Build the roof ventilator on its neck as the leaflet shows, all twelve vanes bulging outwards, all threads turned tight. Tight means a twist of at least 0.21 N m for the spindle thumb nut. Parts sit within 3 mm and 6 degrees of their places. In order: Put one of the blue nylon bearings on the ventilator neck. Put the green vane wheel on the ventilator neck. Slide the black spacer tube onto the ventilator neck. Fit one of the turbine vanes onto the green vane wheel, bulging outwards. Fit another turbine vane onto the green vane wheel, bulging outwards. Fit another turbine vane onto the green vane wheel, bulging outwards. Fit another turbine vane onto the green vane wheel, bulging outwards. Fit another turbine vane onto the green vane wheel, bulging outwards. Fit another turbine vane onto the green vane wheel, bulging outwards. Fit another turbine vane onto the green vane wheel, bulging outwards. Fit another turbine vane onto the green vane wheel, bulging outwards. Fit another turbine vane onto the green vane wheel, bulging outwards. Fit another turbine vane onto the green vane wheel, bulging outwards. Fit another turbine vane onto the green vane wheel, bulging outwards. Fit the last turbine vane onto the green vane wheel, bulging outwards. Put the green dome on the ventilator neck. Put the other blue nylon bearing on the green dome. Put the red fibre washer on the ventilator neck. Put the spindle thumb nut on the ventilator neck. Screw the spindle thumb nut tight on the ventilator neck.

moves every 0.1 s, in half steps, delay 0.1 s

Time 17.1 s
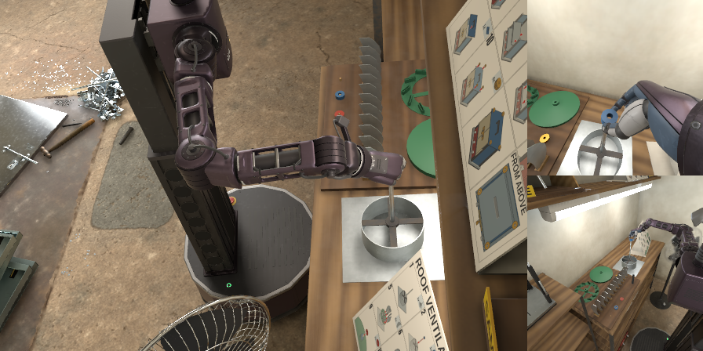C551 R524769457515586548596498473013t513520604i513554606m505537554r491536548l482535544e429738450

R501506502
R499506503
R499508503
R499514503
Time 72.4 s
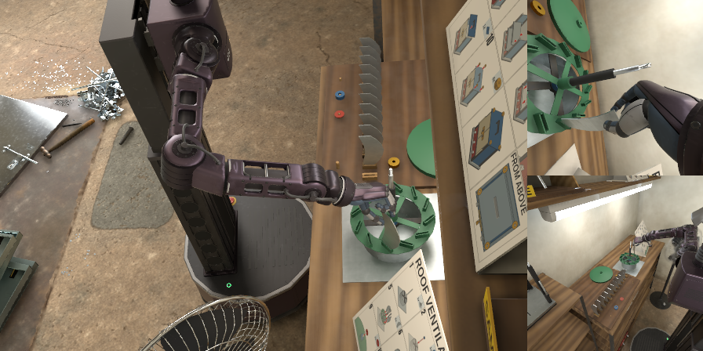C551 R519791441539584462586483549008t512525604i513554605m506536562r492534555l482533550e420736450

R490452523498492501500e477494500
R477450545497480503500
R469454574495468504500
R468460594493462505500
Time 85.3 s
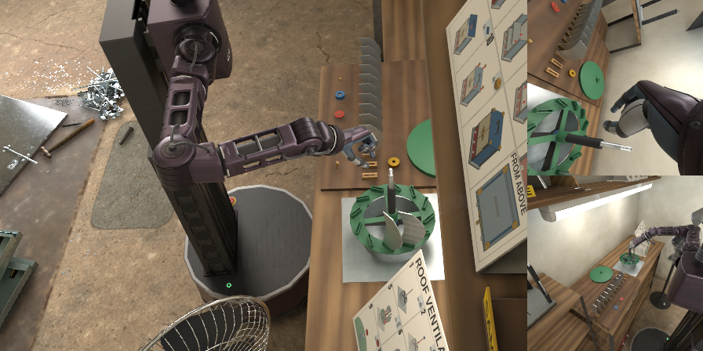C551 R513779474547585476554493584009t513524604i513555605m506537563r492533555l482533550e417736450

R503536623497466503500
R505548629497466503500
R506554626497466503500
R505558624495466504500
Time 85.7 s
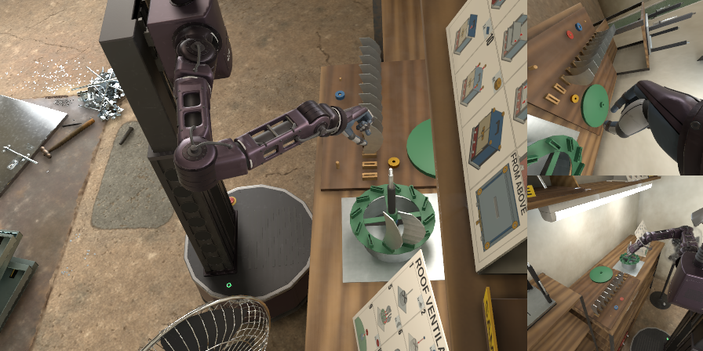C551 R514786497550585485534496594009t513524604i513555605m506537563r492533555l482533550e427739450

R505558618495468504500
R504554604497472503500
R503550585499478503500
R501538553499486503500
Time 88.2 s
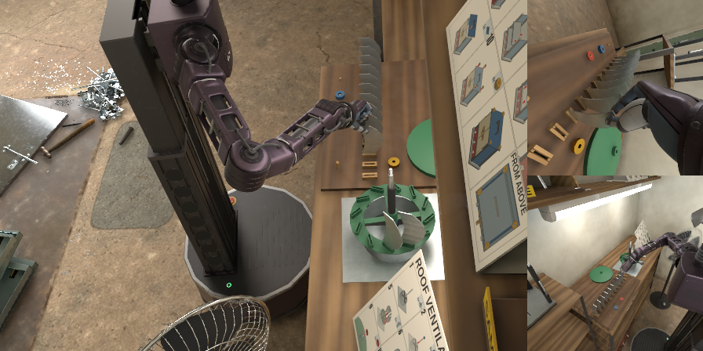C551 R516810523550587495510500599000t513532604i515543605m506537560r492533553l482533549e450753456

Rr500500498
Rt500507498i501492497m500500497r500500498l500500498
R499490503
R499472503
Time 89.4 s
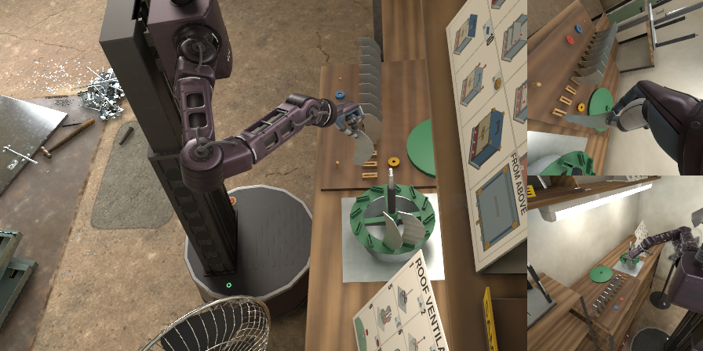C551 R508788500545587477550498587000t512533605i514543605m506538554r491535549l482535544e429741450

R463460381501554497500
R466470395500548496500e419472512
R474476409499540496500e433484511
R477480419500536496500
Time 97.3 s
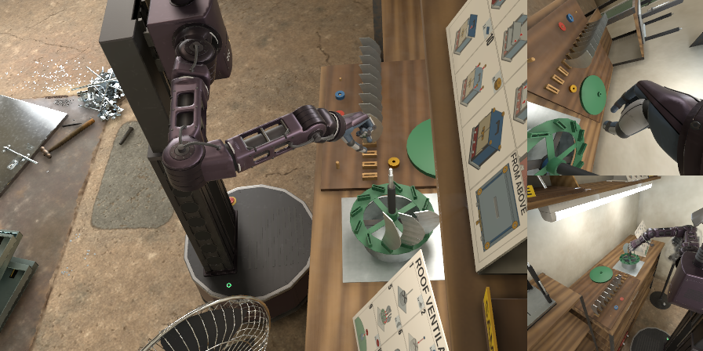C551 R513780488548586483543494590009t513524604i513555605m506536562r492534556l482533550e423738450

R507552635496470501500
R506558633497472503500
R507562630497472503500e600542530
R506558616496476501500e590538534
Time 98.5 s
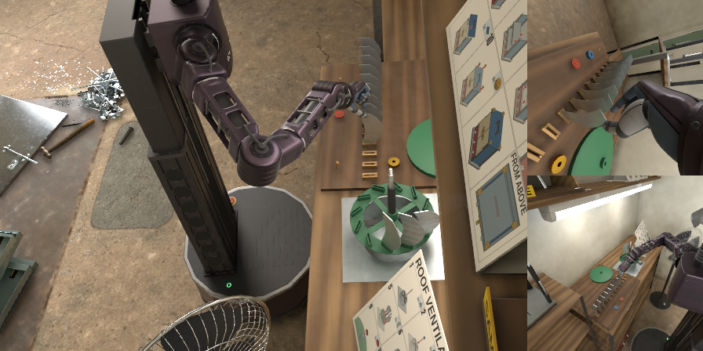C551 R516803533549587495510499599009t513524604i513555605m506536562r492534556l482533550e456753459

hold
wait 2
R500514500
R500528500t500504500i500495500
R500536500
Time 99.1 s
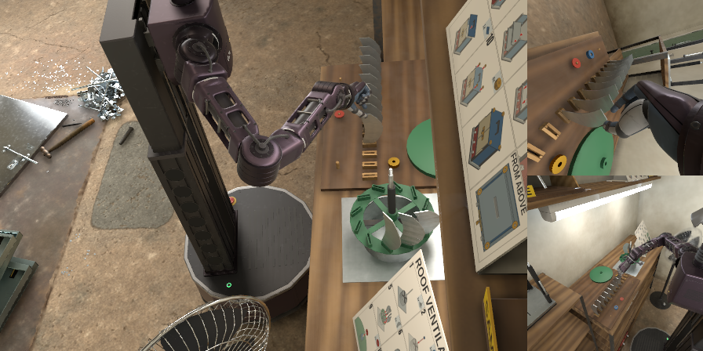C551 R516804533549587495510499599009t513524604i513555605m506536562r492534556l482533550e456753459

R500530500t500504500i501494500
R500520500t500504500i501494500
Ri501494500
Rt500504500i501494499
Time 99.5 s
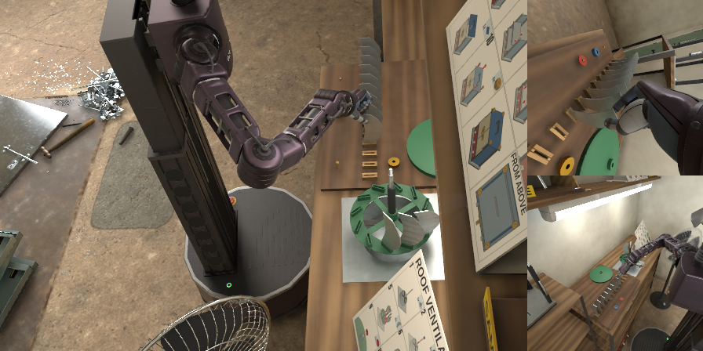C551 R517809533549587495510499599000t513529604i514547606m506536562r492534556l482533550e456756460

hold
Rt500504500
Rt500502499i500498499
Rt501506498i501493498m500500498r500500498l501500499
Rt500506498m500500497l501500498
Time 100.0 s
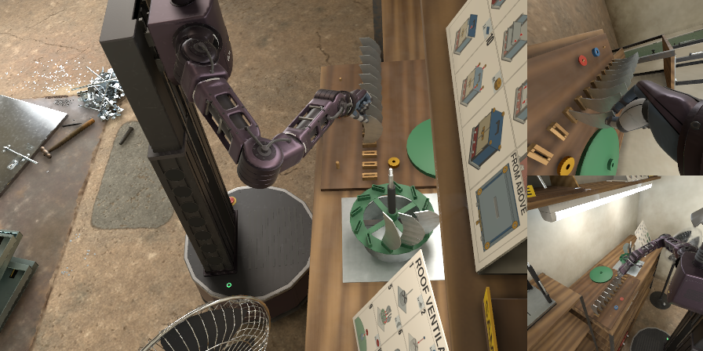C551 R516809533549587495510499599000t513532605i514544605m506536562r492534556l482533550e456756460

Ri501493497r500500497
Rt500507498i500493497m500500497l500500498
Rr500500498l500500498
Ri501493498m500500497r500500498
Rt501507498r500500498l500501498
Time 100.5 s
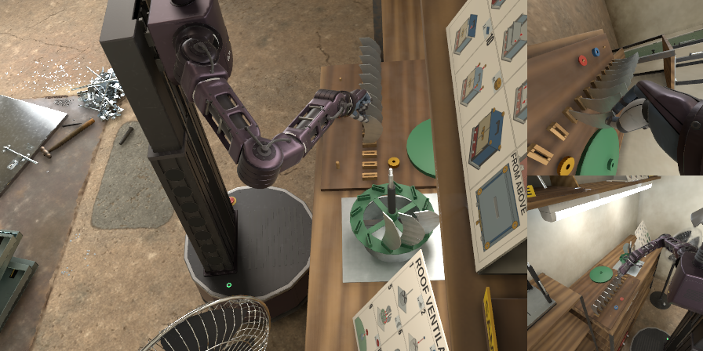C551 R516809533549587495510499599000t513532604i514543605m506536558r492533552l482533547e456756460

R499490503
R499472503m500501498r500501498
R497456493500504500500
R494450474500514500500
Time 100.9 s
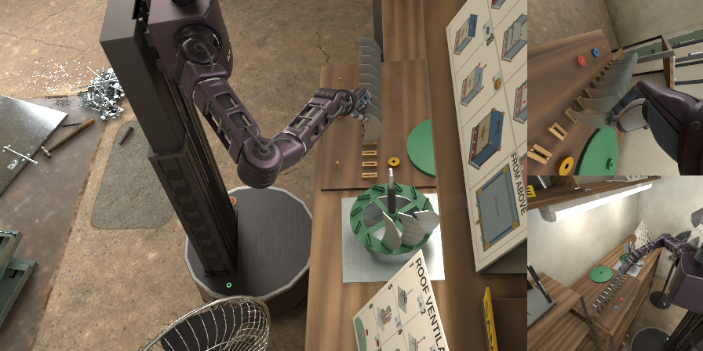C551 R516808533549587495510499599000t513532604i514542605m506537555r492534550l482534545e456755460

R491444450501526502500
R488436423501540502500r500501499l500501499
R483430401503550501500
R476434389502554499500
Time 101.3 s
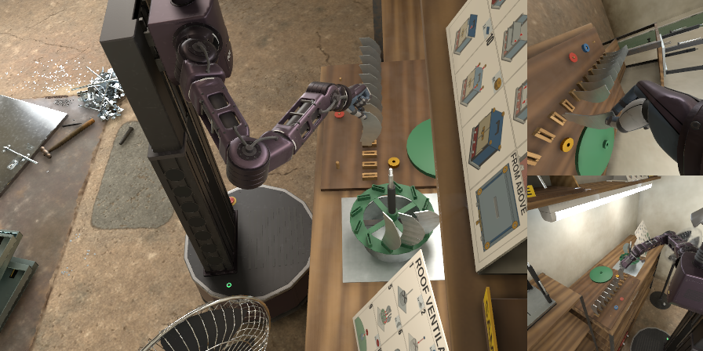C551 R515797524547587488525499597000t513532604i514542605m506537554r492535549l482534545e448749455

R472440382502554499500
R468448379501554497500
R469456381501554497500
R468460384500552496500
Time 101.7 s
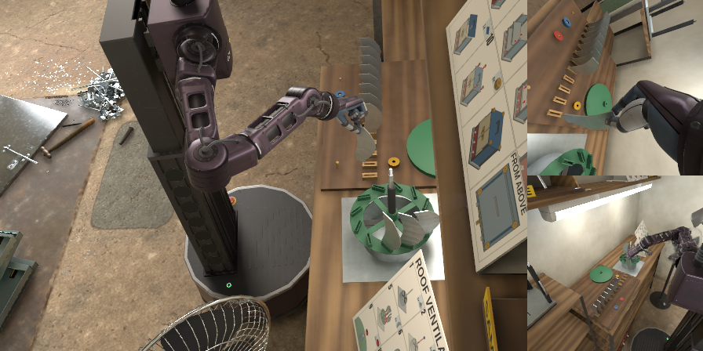C551 R510785501541587474558497582000t513532604i514542605m506537554r492535549l482535544e429740450

R469468392499546496500
R474474409499538496500
R477478419499534498500e445488506
R480480420499534498500
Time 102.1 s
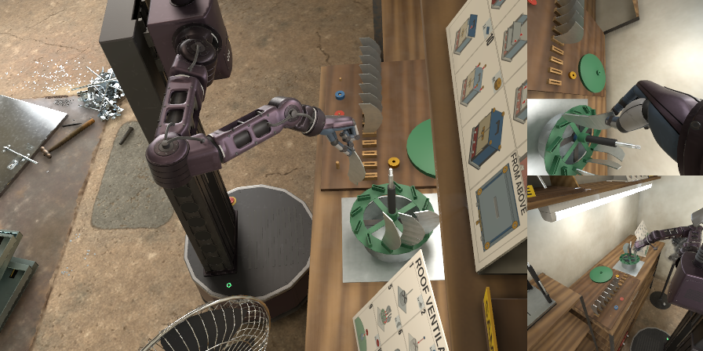C551 R504779479534586463580495560000t513532604i514542605m506537554r492535549l482535544e413734450

R478478405499540496500
R476480387499546496500
R482486381500550494500
R495496382500550494500
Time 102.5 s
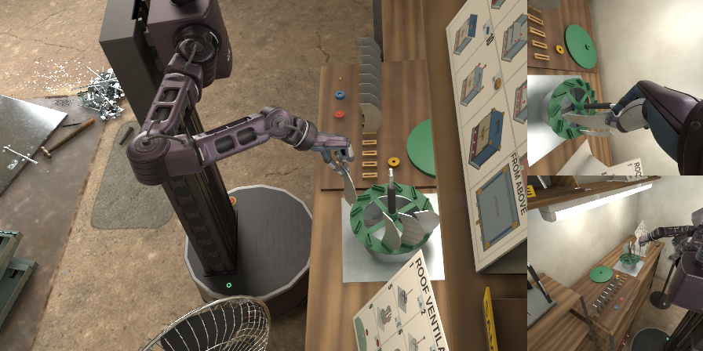C551 R499775461525586455592493538000t513532604i514542605m506537554r492535549l482535544e404732452

R516516408499542496500
R539536435499534498500
R553548471497524499500
R554546501497516499500
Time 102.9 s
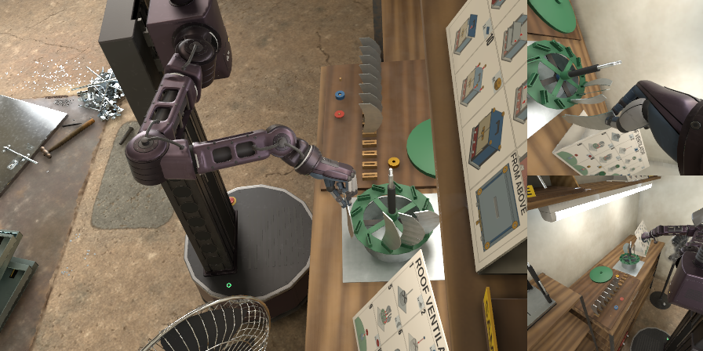C551 R500777441514586450599490510000t513532604i514542605m506537554r492535549l482535544e406733452

R544536524497510499500
R526522535
R513508534
R504502522
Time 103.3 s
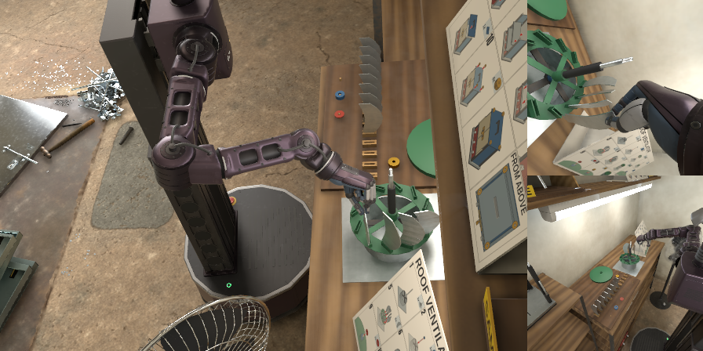C551 R509784443510585448599489502000t513532604i514542605m506537554r492535549l482535544e417736450

R502500512
hold
R501500504
hold
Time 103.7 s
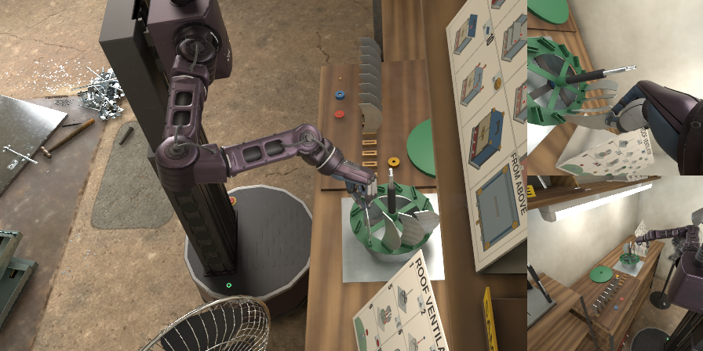C551 R509785445510585448599489502000t513532604i514542605m506537554r492535549l482535544e418737450

hold
hold
R501504502
R503508503
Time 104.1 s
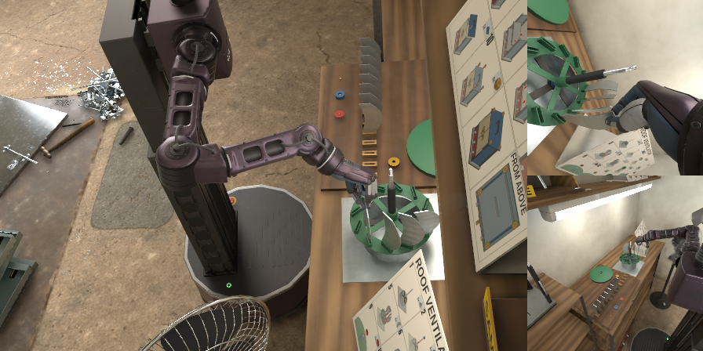C551 R509785445510585448599489502000t513532604i514542605m506537554r492535549l482535544e418737450

R503510503
R501508504
R499508503
R499508503500498500500
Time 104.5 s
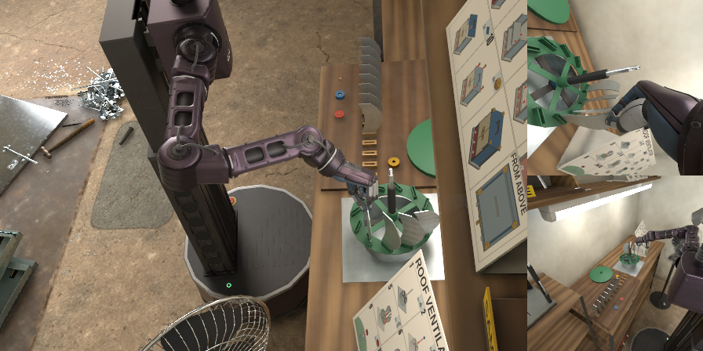C551 R510787446510585448599489502000t513532604i514542605m506537554r492535549l482535544e419737450

R501510502
R501510502
R502512499503500501500
R502512499505500502500
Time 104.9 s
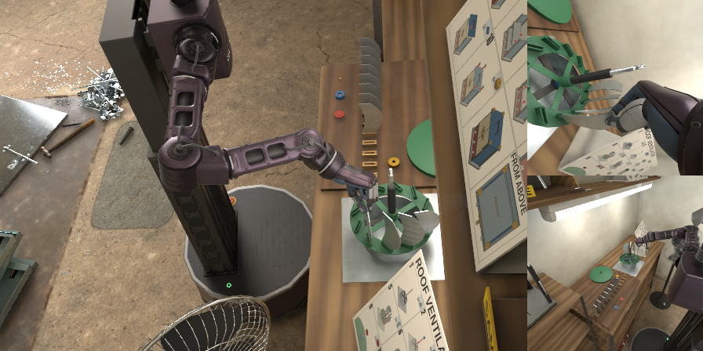C551 R510789446510585448599489503000t513532604i514542605m506537554r492535549l482535544e419737450

R501510497
R502506499503500501500
R502504499503500501500
hold
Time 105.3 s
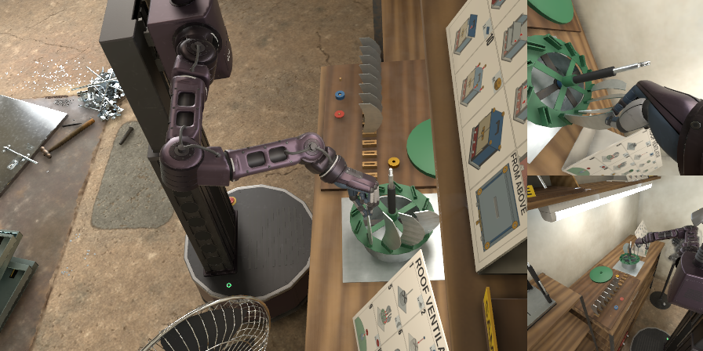C551 R510791445509586451600490502000t513532604i514542605m506537554r492535549l482535544e419738450

hold
hold
hold
R505498502500498500500
R511498502500494500500
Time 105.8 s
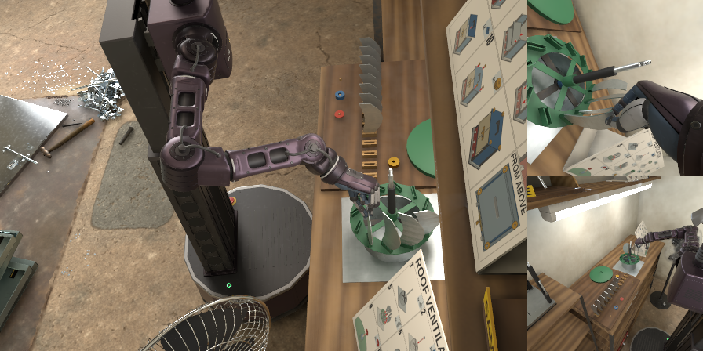C551 R510791445509587452600491502000t513532604i514542605m506537554r492535549l482535544e420738450

R516498498500486500500
R519500495500478500500
R519500493500472500500
R518500491500466500500
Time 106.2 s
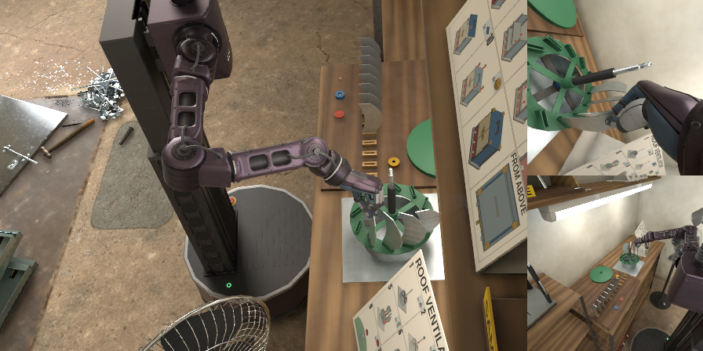C551 R513791444513587453599491510000t513532604i514542605m506537554r492535549l482535544e420738450

R520500490500462500500
R522500489500460500500
R521498494499462498500
R519498495499466498500
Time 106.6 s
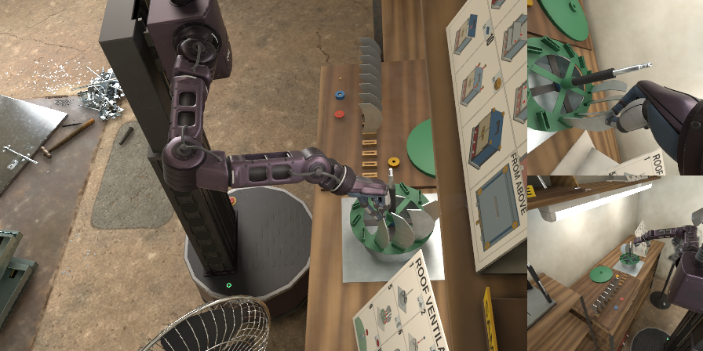C551 R517791442523587457594491533000t512532604i514542605m506537554r492535549l482535544e421738450

R516498496499472498500t502508497i501495498
R513498499500480500500
R507500502498488501500
Rt501505498i501495498
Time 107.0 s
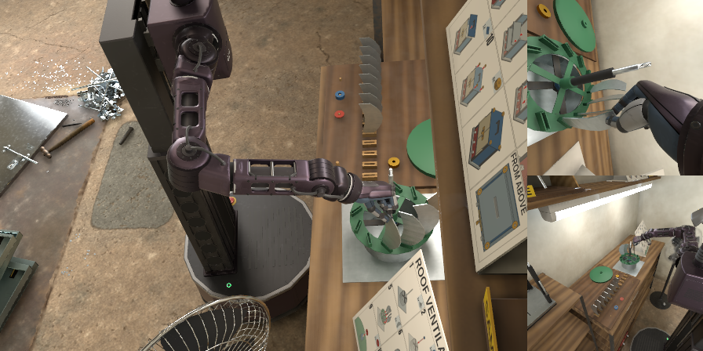C551 R520791441532587462586491550000t513533604i514543605m506537554r492535549l482535544e423738450

R499500503t500502500i500498500
Rt500499500i500501500
Rt500497500i499503500
Rt500495500i499505500
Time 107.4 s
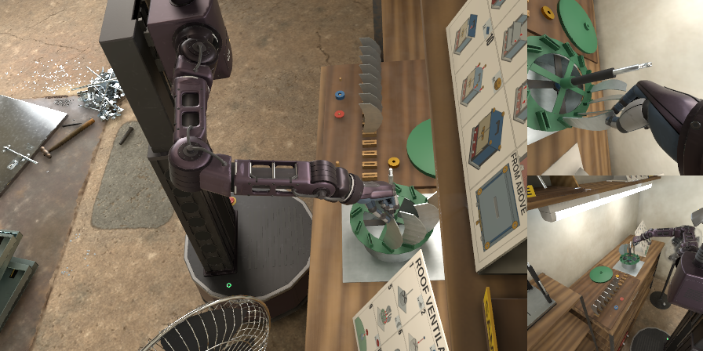C551 R521791441532587462585491553000t512532604i514544606m506537554r492535549l482535544e424739450

Rt501491500i499510500m500499504r500500502l500500501
Rt500493500i499508500m500498504l500498504
Rt500499500m500500505r500499505l500499503
Rt500501500m499500504l500500502
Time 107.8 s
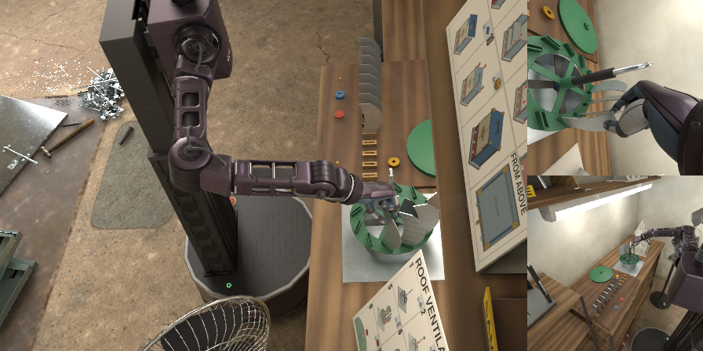C551 R521791441532587462585491552008t513524604i513552605m506536557r492535550l482534545e424739450

Rm499501503r500499504l500500501
Rm500500502r500500502l500500501
Rm500500502l501499503
R499496503m500500501
R499480503l500500501
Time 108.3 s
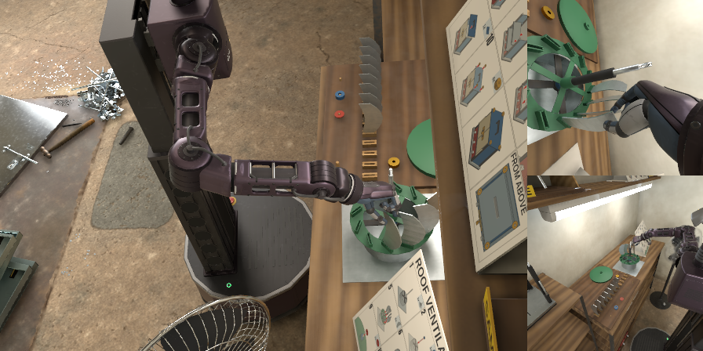C551 R521791441532587462585491552008t513525604i513554605m505536562r492534555l482533549e424739450

R498464507500498500500t500499500i500501500
R490456523500490500500
R481456544500480500500l501500500
R471458574500466500500e468492500
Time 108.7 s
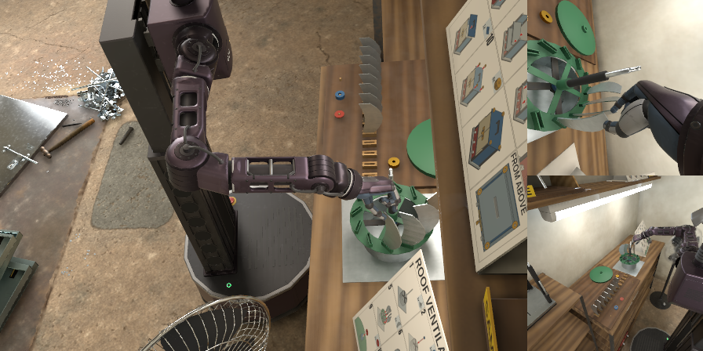C551 R520786442533587463584491554009t513524604i513555605m505536562r492534555l482533550e422738450

R467462598500458500500e470496501
R473472620500456500500e481498501
R483484629500458500500e500500500
R493494616500466500500e510504498
